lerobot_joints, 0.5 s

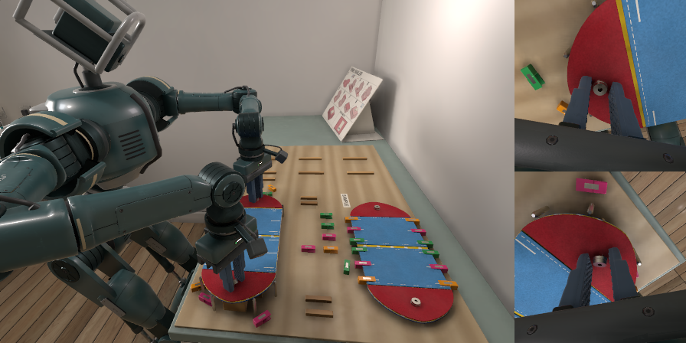R joints 103 64 -108 111 -87 83 -103, 420 -298 64, 0 0 -100, -50 -86 1, 21. L joints 86 17 -87 98 -94 92 -129, 419 4 64, 1 0 -100, -50 -87 0, 21. Torso joints 327. Base. Camera 547 -679 494, -15 88 -45, 99 14 -7
{"right_j1.pos": 103.4, "right_j2.pos": 63.8, "right_j3.pos": -108.1, "right_j4.pos": 111.3, "right_j5.pos": -86.6, "right_j6.pos": 82.6, "right_j7.pos": -103.4, "right_grip.pos": 19, "left_j1.pos": 86.1, "left_j2.pos": 16.5, "left_j3.pos": -87.3, "left_j4.pos": 97.9, "left_j5.pos": -93.8, "left_j6.pos": 91.8, "left_j7.pos": -128.6, "left_grip.pos": 19, "t1.pos": 326.9, "forward.pos": 0.0, "left.pos": 0.0, "turn_left.pos": 0.0}

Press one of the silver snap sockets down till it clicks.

{"right_j1.pos": 104.2, "right_j2.pos": 63.8, "right_j3.pos": -107.3, "right_j4.pos": 111.2, "right_j5.pos": -85.8, "right_j6.pos": 83.8, "right_j7.pos": -103.6, "right_grip.pos": 19, "left_j1.pos": 86.9, "left_j2.pos": 16.6, "left_j3.pos": -86.7, "left_j4.pos": 97.8, "left_j5.pos": -93.0, "left_j6.pos": 92.5, "left_j7.pos": -128.8, "left_grip.pos": 19, "t1.pos": 327.0, "forward.pos": 0.0, "left.pos": 0.0, "turn_left.pos": 0.0}
